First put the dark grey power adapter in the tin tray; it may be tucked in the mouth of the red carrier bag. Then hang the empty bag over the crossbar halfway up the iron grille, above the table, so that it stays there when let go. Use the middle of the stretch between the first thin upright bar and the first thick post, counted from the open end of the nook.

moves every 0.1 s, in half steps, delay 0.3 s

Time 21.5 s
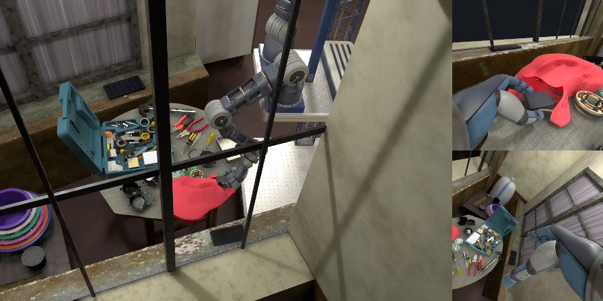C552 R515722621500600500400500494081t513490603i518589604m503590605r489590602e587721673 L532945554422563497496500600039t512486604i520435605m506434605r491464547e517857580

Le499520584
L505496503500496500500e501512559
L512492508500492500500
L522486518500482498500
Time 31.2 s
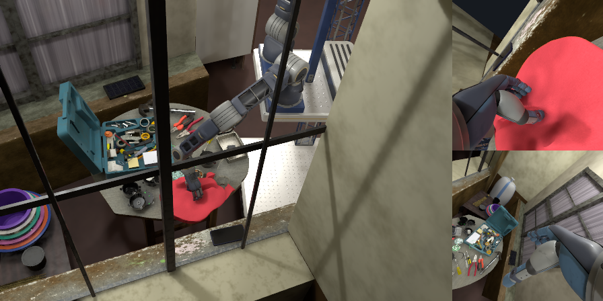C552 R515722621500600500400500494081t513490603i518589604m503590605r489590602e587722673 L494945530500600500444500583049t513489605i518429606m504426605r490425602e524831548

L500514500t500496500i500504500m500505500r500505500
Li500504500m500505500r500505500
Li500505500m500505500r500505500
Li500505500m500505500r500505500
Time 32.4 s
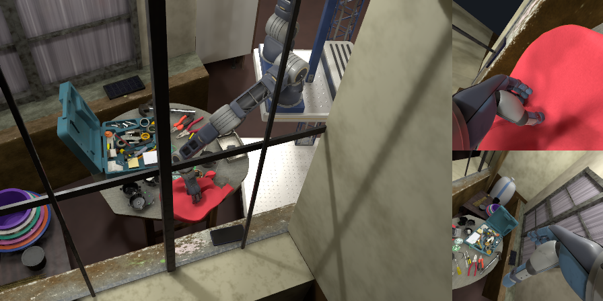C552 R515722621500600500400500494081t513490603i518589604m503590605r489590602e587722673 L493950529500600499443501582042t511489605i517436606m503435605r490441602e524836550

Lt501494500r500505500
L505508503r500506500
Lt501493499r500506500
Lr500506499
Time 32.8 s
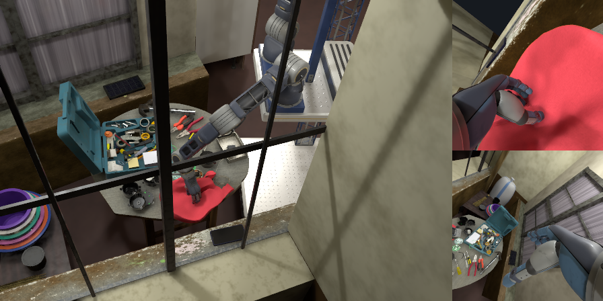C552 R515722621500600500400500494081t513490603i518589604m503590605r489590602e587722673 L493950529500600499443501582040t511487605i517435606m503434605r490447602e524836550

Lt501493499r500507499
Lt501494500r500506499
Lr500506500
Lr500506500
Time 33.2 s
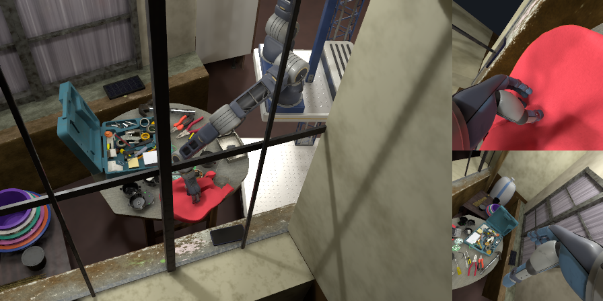C552 R515722621500600500400500494081t513490603i518589604m503590605r489590602e587722673 L493950529500600499443501582037t512484604i517435606m503434605r490453603e524836550

Li500504499m500501500r499495500
Lt502481495i500513497m500506499r500483499
Lt504467487i500521494m500510497
Lt505463483i500522493m500513497r501490500
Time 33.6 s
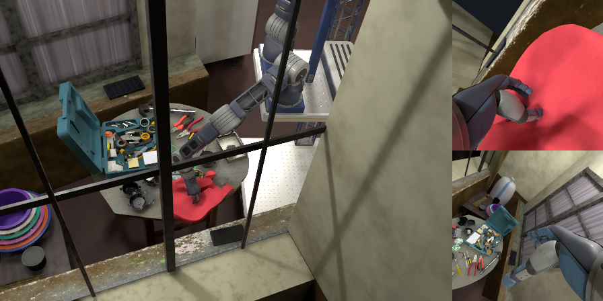C552 R515722621500600500400500494081t513490603i518589604m503590605r489590602e587722673 L493950529500600499444500583036t512482605i517435606m503433605r489459603e524836550

Lt503475487i500516495m500511498r501499500
Lt502482490i499514495m500507499r500503500
Lt502481489i499516494m500505499r500505500
Lt502480489i499518494m500506499r500504500
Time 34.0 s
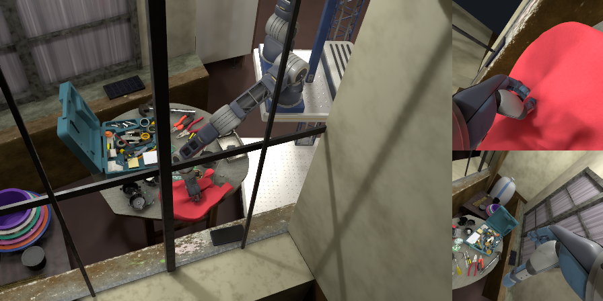C552 R515722621500600500400500494081t513490603i518589604m503590605r489590602e587722673 L493951529500600500443500582002t514461599i518448603m503444602r489443602e524836550

Lr500503500
Lt503480488i499519493m501506499r500503500
Lt503478487i498520492m501506498r500503500
R504492501e500494500 L502500502r500503500e506502497
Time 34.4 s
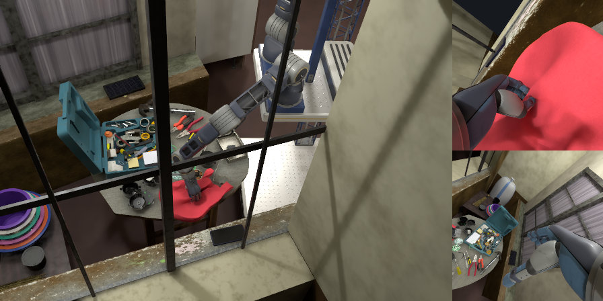C552 R515722621500600500400500494081t513490603i518589604m503590605r489590602e587722673 L493951530500600499443501582000t515460599i518448604m503448603r490447602e524836550

R504482501e500484500 L502488502t502477486m500505498e506492497
R504470501e500470500 L502474502i491516493m500507497r500503500e504476497
R502460502e500462498 L500460502e502460498
R502450502e495458495 L502448502t503478486m500509496e499450496
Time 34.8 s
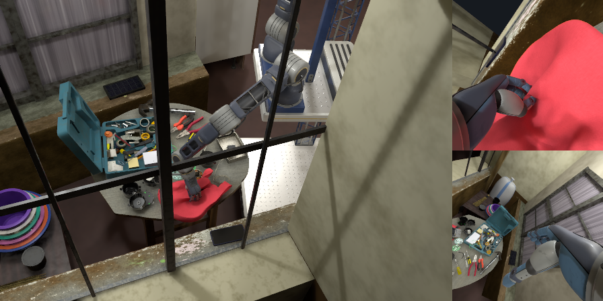C552 R515721621500600500400500494081t513490603i518589604m503590605r489590602e587720673 L493950530500600500443500582000t516458600i526453603m504448604r490450603e525835549

R502448502e495458495 L502446500i491516493r500503499e499448496
R502454502e498458498 L502452500m500510496e500454498
R502458502e500458500 L500458500i492518492e500460500
R504458501e500458500 L500458500i495520490r500503499e500460500
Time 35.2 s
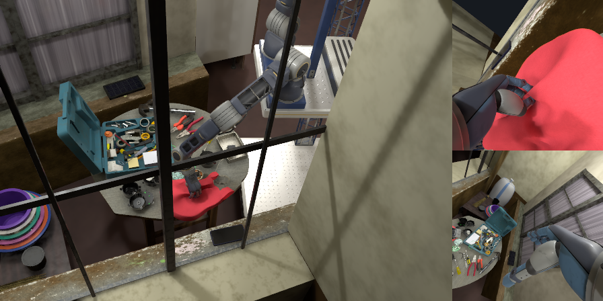C552 R515712621500600500400500494081t513490603i518589604m503590605r489590602e587712672 L494941530500600500443500583000t515457600i525453604m504448604r489451603e525825549

R504458501e500458500 L502458502t505478485i496521490e500460500
R502458502e500458500 L502458502t505477485e500458500
R502458502e500458500 L502456500e500458500
R502458502e500458500 L500458500e500460500
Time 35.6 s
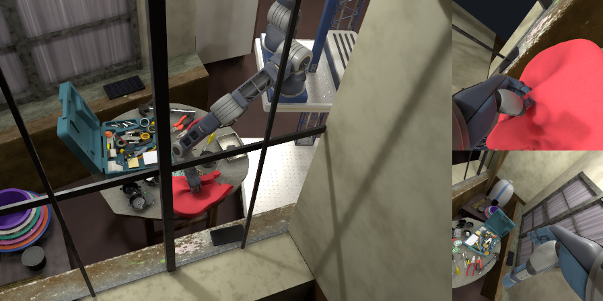C552 R515702621500600500400500494081t513490603i518589604m503590605r489590602e587702672 L493932530500600500443500583000t512457600i521451605m504449604r489452603e525816549

R504456501e500458500 L500456500i498522489m500510496e500458500
R504456501e500458500 L502456502e500458500
R502460502e500458502 L502458502m501510496e500460500
R502460502e500458500 L502458502r501503499e500460500
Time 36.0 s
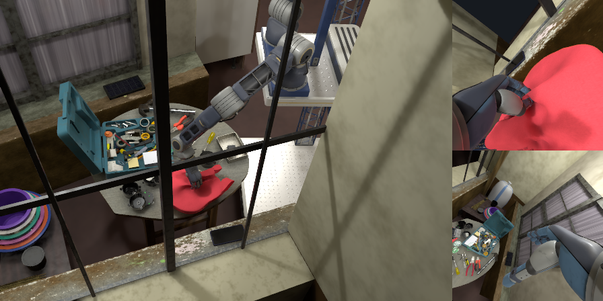C552 R515693621500600500400500494081t513490603i518589604m503590605r489590602e587693672 L493923530500600500443500583000t511457600i518450605m503448604r489452603e525807549

R504460501e500458500 L500460500e500460502
R504466501e505460503 L500466500e501468504
R502478502e505466505 L502478502e501480504
R502488502 L502490502
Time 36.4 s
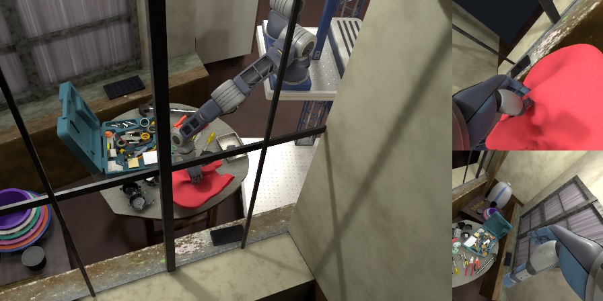C552 R515684621500600500400500494081t513490603i518589604m503590605r489590602e587684672 L494914530500600500444500583000t510457600i518450605m503448605r489452603e525798549

hold
hold
hold
hold
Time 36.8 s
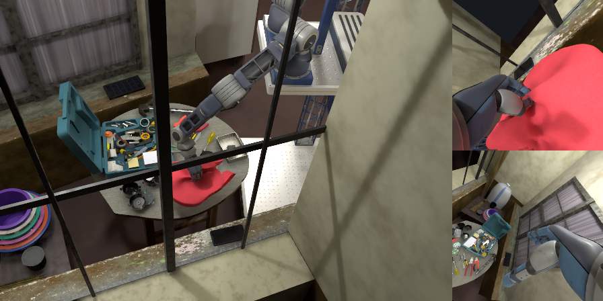C552 R515681621500600500400500494081t513490603i518589604m503590605r489590602e588680673 L494910530500600500443500582000t510457600i518450605m504448605r489452603e525796549

hold
L502482498500502502500
L501464494500504502500
L502436489498508500500
L503412485498512500500
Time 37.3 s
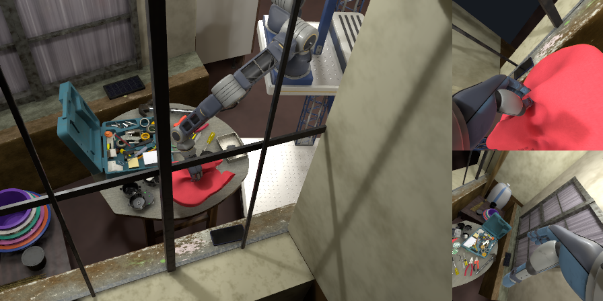C552 R515680621500600500400500494081t513490603i518589604m503590605r489590602e587680673 L493910530500600500444500583000t510457600i518450605m504448605r489452603e525794549

L503398481498516500500
L503394481498516500500
L503392481500516500500
L503392481500516500500e525404483
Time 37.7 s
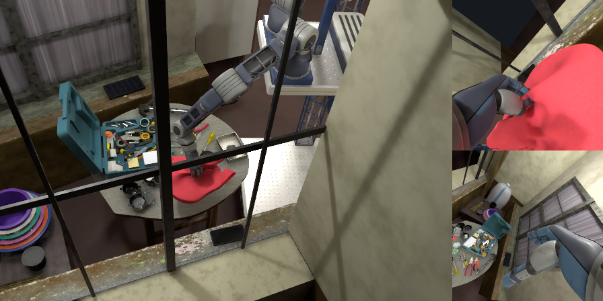C552 R515680621500600500400500494081t513490603i518589604m503590605r489590602e587680673 L494895527499600499450500587000t510457600i518451605m504448605r489452603e526777543

L503392481498516500500e530410486
L503392481498516500500
L503394481498516500500
L503394481498516500500
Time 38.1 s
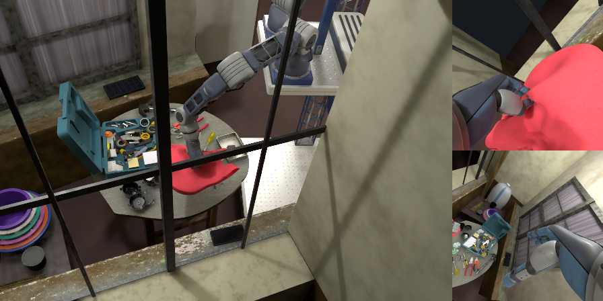C552 R515680621500600500400500494081t513490603i518589604m503590605r489590602e587680673 L494872523498600498461501592000t510457600i518451605m504448605r489452603e531755540

L503392481500514500500e542414507
L503392481500514500500e546418508
L503392481498516500500e547422514
L503392481498516500500e548424520
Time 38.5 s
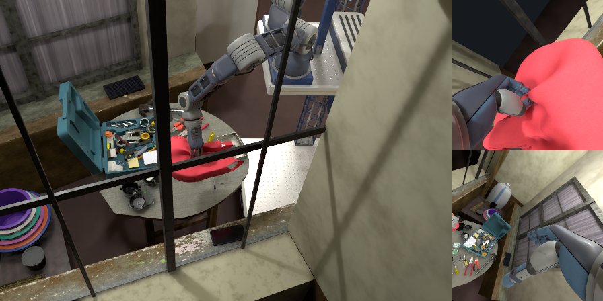C552 R515680621500600500400500494081t513490603i518589604m503590605r489590602e587680673 L494849518498600497473502596000t510457600i518451605m504448605r489452603e539735541

L503392481498516500500e549428524
L503392481498516500500e549432525
L503394481498516500500
L501394482498516500500
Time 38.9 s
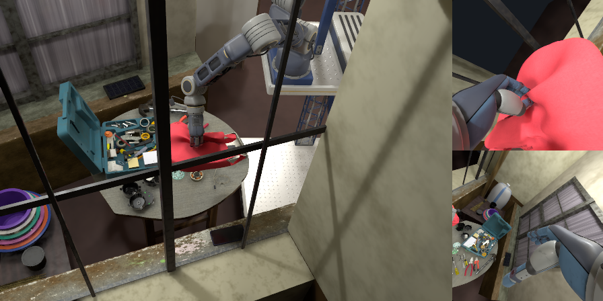C552 R515680621500600500400500494081t513490603i518589604m503590605r489590602e587680673 L494825514497600496484503599000t510457600i518451605m504448605r489452603e550718545

L499392482500516500500
L496392480500516500500
L494392481498514500500e541464525
L492394481498514498500
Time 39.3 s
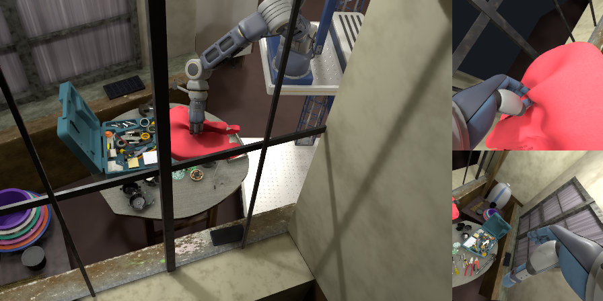C552 R515680621500600500400500494081t513490603i518589604m503590605r489590602e587680673 L494802510497600495496505600000t510457600i518451605m504448605r489452603e561705551

L492394481500514498500
L490392481500516498500
L492392481500516498500
L490394481500514498500
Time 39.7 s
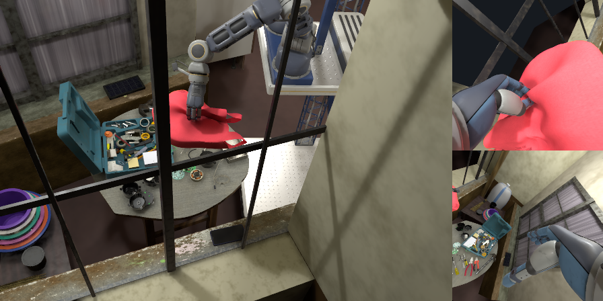C552 R515680621500600500400500494081t513490603i518589604m503590605r489590602e587680673 L492782506497600495506505600000t510457600i518451605m504448605r489452603e567699556

L492398477498514498500
L495406474498514498500
L506422464500510498500t507477485
L512440455500508500500
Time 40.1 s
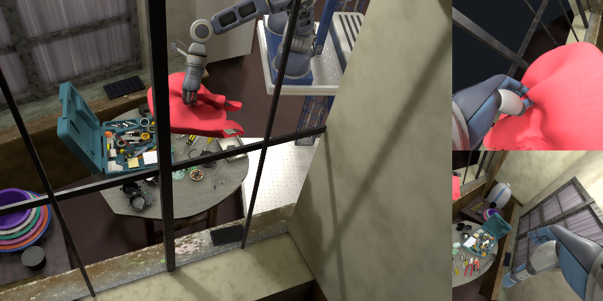C552 R515680621500600500400500494081t513490603i518589604m503590605r489590602e587680673 L489756501498600495519505598000t510457600i518451605m504448605r489452603e572695559

L522460443500506500500
L528476434
L533490427m500511495
L537498426498496500500
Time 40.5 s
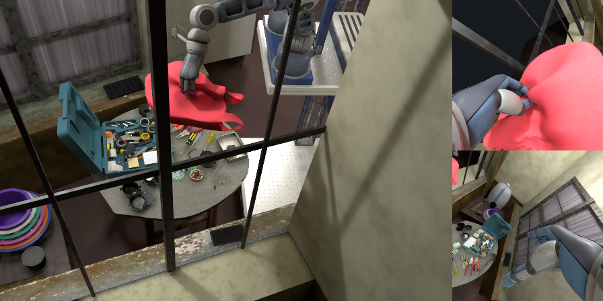C552 R515680621500600500400500494081t513490603i518589604m503590605r489590602e587680673 L489742493498600495525506597000t510457600i518451605m504448605r489452603e573697557

L540500432498488502500r500504499
L540500442500482502500
L540502450500474502500
L537504457499468504500
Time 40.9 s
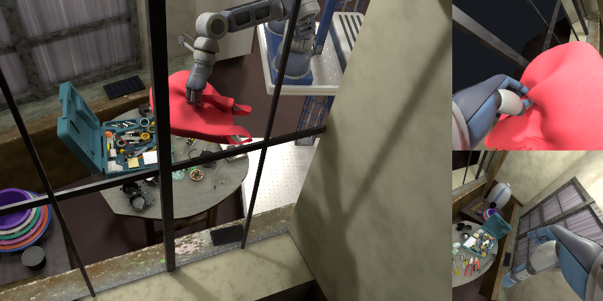C552 R515680621500600500400500494081t513490603i518589604m503590605r489590602e587680673 L497740476498600494524506597000t510457600i518451605m503449605r489452603e573703549

L537506461499466504500
L538504463499464504500
L538504463499464504500
L538504463501464504500
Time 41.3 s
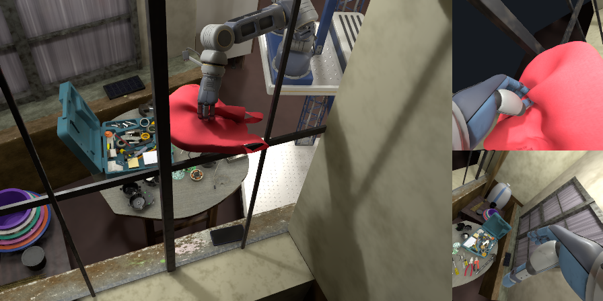C552 R515680621500600500400500494081t513490603i518589604m503590605r489590602e587680673 L504741465497600494504506600000t510457600i518451605m503449605r489452603e571706545

L538504465501466504500
L535504467499468504500
L526502475498476502500
L518502485500486500500
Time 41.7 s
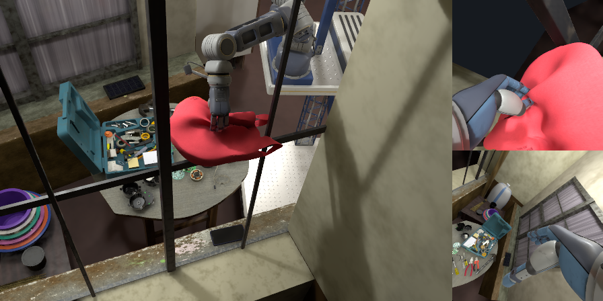C552 R515680621500600500400500494081t513490603i518589604m503590605r489590602e587680673 L512742456495600494477505597000t510457600i518451605m503449605r489452603e567711542

L509500494500492500500
L504498501
hold
hold
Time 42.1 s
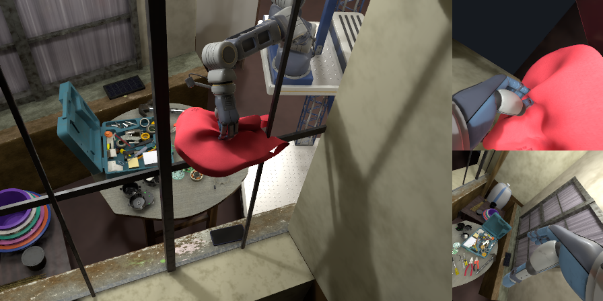C552 R515680621500600500400500494081t513490603i518589604m503590605r489590602e587680673 L517743451495600493462505592000t510457600i518451605m503449605r489452603e563715539

hold
hold
L504502501
L504510501502500502500
L504520501
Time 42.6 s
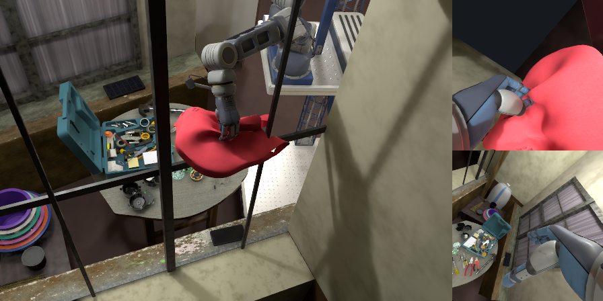C552 R515680621500600500400500494081t513490603i518589604m503590605r489590602e587680673 L516743451495600492461505592000t510457600i518451605m503449605r489452603e564715540

L502530502502498502500
L505536503
L507538503502498502500
L506536501504498501500
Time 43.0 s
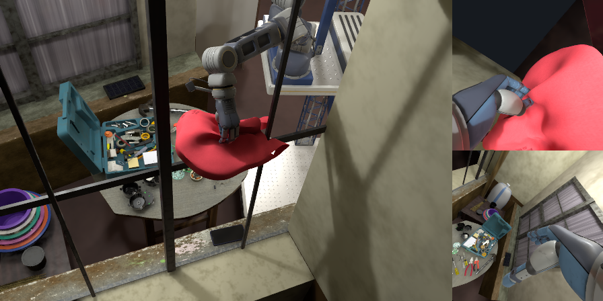C552 R515680621500600500400500494081t513490603i518589604m503590605r489590602e587680673 L517747451495600493461504592000t510457600i518451605m503449605r489452603e565715539

L502536502m501510495r501502499
L502524502t505490495i499511495m501502498r500495501
L503510504t503518505i500490501m501487501r500481501
L505502503t503538505i500476501m501480501r501478500
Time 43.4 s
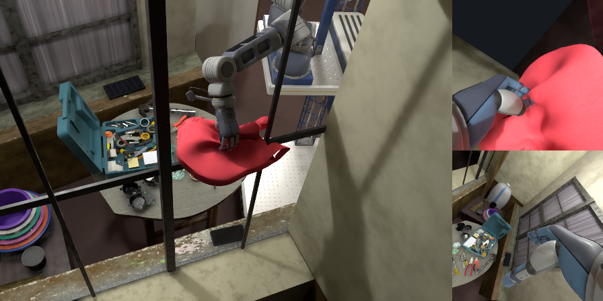C552 R515680621500600500400500494081t513490603i518589604m503590605r489590602e587680673 L517757451494600496460501592000t510457600i518451605m503449605r489452603e567716538

Lt503543504i500473500m500481501r501477498
L502498502t501530500i500480499m500485499r501486498
Lt500512499i500492499m500492499
L503500504
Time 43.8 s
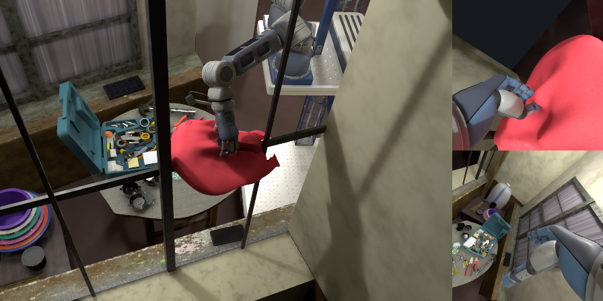C552 R515680621500600500400500494081t513490603i518589604m503590605r489590602e587680673 L517758451494600496460501591043t513487605i518431607m503431606r489430603e567716538

Li500501500
Lt500499500
L502498502
hold
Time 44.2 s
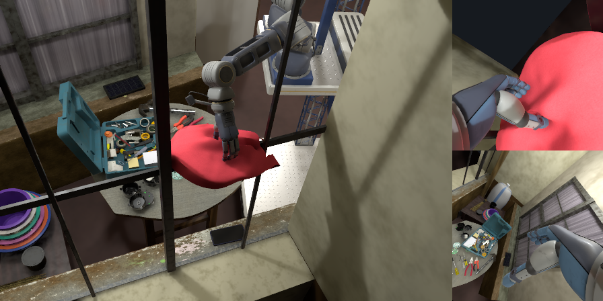C552 R515680621500600500400500494081t513490603i518589604m503590605r489590602e587680673 L517759452494600496460501592063t513499604i518423605m503424605r490423602e567716538

L502500502
hold
hold
L503498504
